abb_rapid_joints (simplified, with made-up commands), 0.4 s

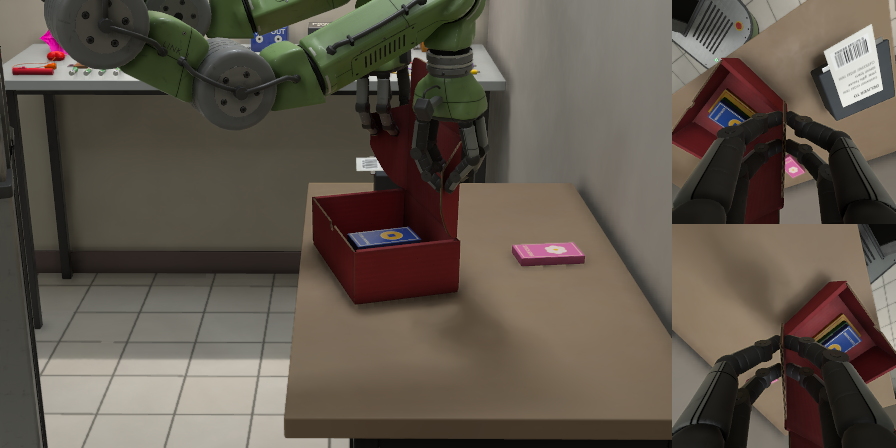R joints -7 -11 58 66 128 141 -3, 504 -136 182, 6 5 -100, -71 70 -1, 0, tips 18 -7 146, 18 6 146, -18 7 146, -18 -6 146. L joints -6 -17 73 53 135 131 3, 505 136 181, 6 -6 -100, 73 69 0, 0, tips 18 6 146, 18 -7 146, -18 -7 146, -18 6 146. Torso joints 790. Base. Camera -12 -1379 625, 26 90 -36, 96 -28 0
T_ROB_R: MoveAbsJ [-6.8,-11.2,58.5,66.4,127.7,141.5,-2.7], v10, fine, tool0;
T_ROB_R: g_MoveTo 0.0;
T_ROB_R: Set_thumb [18.4,-7.4,146.0];
T_ROB_R: Set_index [18.4,5.7,146.2];
T_ROB_R: Set_middle [-18.4,7.0,146.1];
T_ROB_R: Set_ring [-18.4,-6.2,145.8];
T_ROB_L: MoveAbsJ [-6.3,-17.4,72.9,52.8,135.4,131.3,2.6], v10, fine, tool0;
T_ROB_L: g_MoveTo 0.0;
T_ROB_L: Set_thumb [18.4,6.3,146.0];
T_ROB_L: Set_index [18.4,-6.8,145.9];
T_ROB_L: Set_middle [-18.4,-7.0,145.8];
T_ROB_L: Set_ring [-18.4,6.2,145.6];
Set_torso [790.3];
Set_base [0.0,0.0,0.0];

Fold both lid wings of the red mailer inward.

T_ROB_R: MoveAbsJ [-11.6,-12.9,51.2,78.7,124.3,141.7,33.9], v150, fine, tool0;
T_ROB_R: Set_thumb [18.4,8.6,137.3];
T_ROB_R: Set_index [18.4,-17.6,132.8];
T_ROB_R: Set_middle [-18.4,-16.3,133.5];
T_ROB_R: Set_ring [-18.4,14.8,133.8];
T_ROB_L: MoveAbsJ [-11.4,-20.7,67.2,65.4,131.7,131.6,40.0], v150, fine, tool0;
T_ROB_L: g_MoveTo 0.5;
T_ROB_L: Set_thumb [18.4,-9.9,137.1];
T_ROB_L: Set_index [18.4,15.6,133.4];
T_ROB_L: Set_middle [-18.4,15.1,133.9];
T_ROB_L: Set_ring [-18.4,-15.0,133.1];
Set_base [-0.1,-0.1,0.0];
